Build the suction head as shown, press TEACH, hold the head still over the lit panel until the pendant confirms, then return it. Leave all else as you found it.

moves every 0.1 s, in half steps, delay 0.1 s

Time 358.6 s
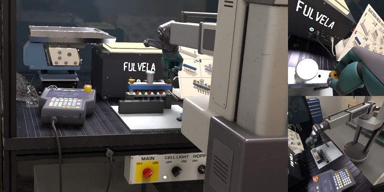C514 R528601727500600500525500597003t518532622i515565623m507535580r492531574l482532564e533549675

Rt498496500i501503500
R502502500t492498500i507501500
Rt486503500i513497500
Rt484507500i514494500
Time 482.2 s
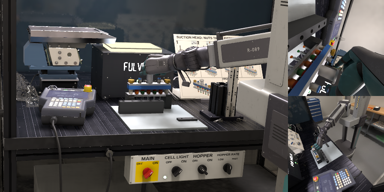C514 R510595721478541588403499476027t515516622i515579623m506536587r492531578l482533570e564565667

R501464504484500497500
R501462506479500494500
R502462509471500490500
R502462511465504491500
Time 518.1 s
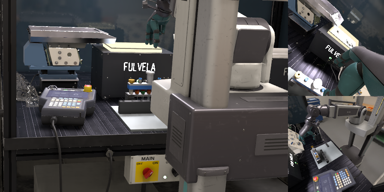C514 R510565721498600499473500596069t515505622i524590623m506590623r492532578l482532570e531519674

done
